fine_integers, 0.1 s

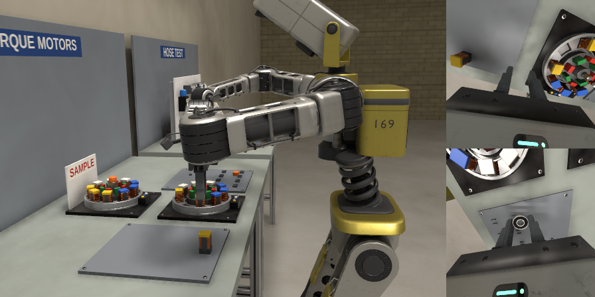R 443 -205 100, 0 0 -100, 100 2 0, 30. L 374 116 92, 0 0 -100, 14 -99 0, 33. Base. Camera 116 1102 422, 19 -96 -21, -98 -19 -2
44345,-20529,10008,21937,22463,-58,3025,37410,11614,9157,31312,2129,59,3258,0,0,0

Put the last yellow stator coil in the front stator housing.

43453,-15520,10408,21940,22493,-4,74,36059,16021,8957,31343,1582,58,3258,0,-1,1
